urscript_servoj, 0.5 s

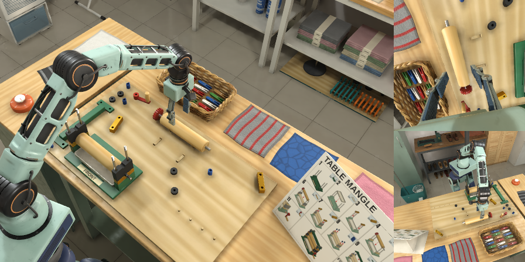R joints 11 50 -20 68 17 64 76, 602 -240 134, 0 0 -100, -95 32 0, 68. Torso joints 415. Base. Camera -270 -619 1253, 58 20 -79, 37 -93 3
servoj([0.1987, 0.8765, -0.3577, 1.1918, 0.2987, 1.1218, 1.3297])
rq_move(130)
set_torso([0.415])
set_base([0.000, 0.000, 0.0000])

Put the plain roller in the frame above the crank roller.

servoj([0.2287, 0.9345, -0.3444, 1.2098, 0.3140, 1.0469, 1.2964])
set_base([0.000, 0.000, 0.0002])
